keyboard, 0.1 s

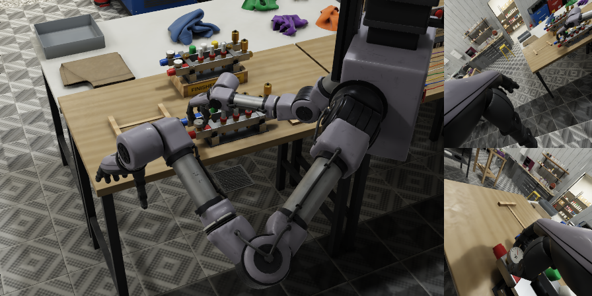R -93 1231 1742, -5 100 2, -80 -5 60, 30, tips 14 24 124, 23 69 125, 5 70 125, -12 43 56, -28 40 51. L -209 878 982, 0 100 0, 56 0 -83, 96, tips 15 12 123, 26 -105 124, 5 -106 125, -16 -106 122, -40 -102 103. Base. Camera 1335, 0 61 79, 100 1 0

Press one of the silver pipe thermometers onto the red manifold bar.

R> r1 x15
